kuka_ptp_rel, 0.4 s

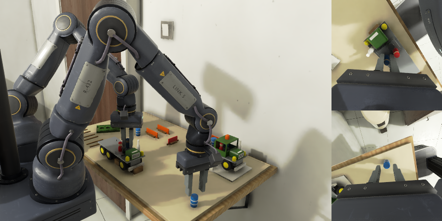R joints 25 15 -10 111 -20 44 -97, 344 -426 72, 0 0 -100, -97 26 0, 36. L joints -34 46 18 101 -33 55 -62, 341 -90 91, 0 0 -100, -71 71 0, 14. Torso joints 434. Base. Camera -162 -840 531, 64 69 -33, 74 -67 2

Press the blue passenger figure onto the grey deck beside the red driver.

R: PTP_REL {A1 0.01, A2 0.03, A3 0.00, A4 -0.05, A5 0.01, A6 0.03, A7 -0.01}
L: PTP_REL {A1 0.00, A2 0.68, A3 -0.43, A4 0.58, A5 -0.54, A6 -1.23, A7 0.43}
L: GRIP(0.4)
